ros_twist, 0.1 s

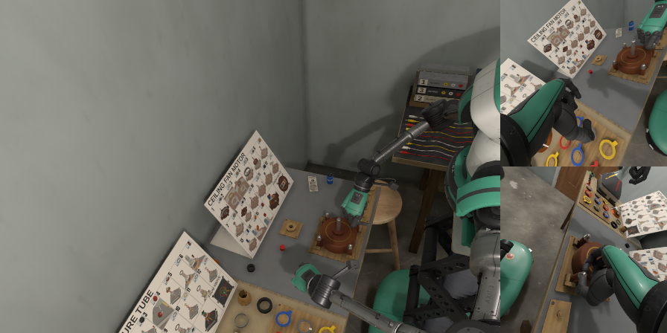R 349 -39 60, -1 -1 -100, 24 97 -1, 1, tips 19 35 106, 20 58 108, 6 44 66, -10 40 59, -21 40 54. L 400 319 188, -11 -14 -98, -82 58 1, 31, tips 16 -15 107, 16 -78 108, 6 -44 75, -10 -40 66, -22 -39 59. Base. Camera 238 836 1235, 37 -62 -70, -91 -39 -13

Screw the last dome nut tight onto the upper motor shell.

right_twist: {linear: {x: 0.002, y: -0.003, z: 0.000}, angular: {x: -0.06, y: -0.05, z: -1.90}}
right_gripper: {position: 0.000}
right_thumb: {thumb_x: 0.000, thumb_y: 0.000, thumb_z: 0.000}
right_index: {index_x: 0.000, index_y: 0.000, index_z: 0.000}
right_middle: {middle_x: 0.000, middle_y: 0.000, middle_z: -0.010}
right_ring: {ring_x: 0.000, ring_y: 0.000, ring_z: 0.000}
right_little: {little_x: -0.003, little_y: 0.009, little_z: -0.013}
left_twist: {linear: {x: 0.000, y: 0.000, z: 0.000}, angular: {x: 0.00, y: 0.00, z: 0.00}}
left_gripper: {position: 0.031}
left_thumb: {thumb_x: 0.000, thumb_y: 0.000, thumb_z: 0.000}
left_index: {index_x: 0.000, index_y: 0.000, index_z: 0.000}
left_middle: {middle_x: 0.000, middle_y: 0.000, middle_z: 0.000}
left_ring: {ring_x: 0.000, ring_y: 0.000, ring_z: 0.000}
left_little: {little_x: 0.000, little_y: 0.000, little_z: 0.000}
cmd_vel: {linear: {x: 0.000, y: 0.000}, angular: {z: 0.00}}
